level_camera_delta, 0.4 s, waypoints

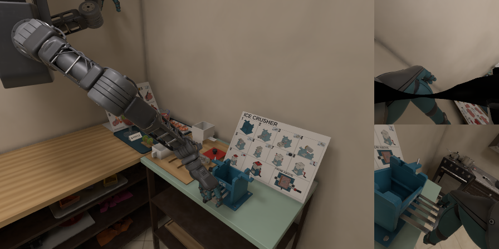R 88 620 662, 7 100 7, 71 0 -70, 79, tips 19 5 126, 23 101 126, 3 97 126, -9 36 101. L -481 -83 1527, 0 100 0, -78 0 -63, 96, tips 15 12 123, 21 -106 124, 4 -106 125, -13 -107 122. Base. Camera 1551, 0 42 91, 100 0 0

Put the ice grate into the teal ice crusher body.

R520499518500500500485t501525498i500489503m500489500r500501502 L500500500 B500500500
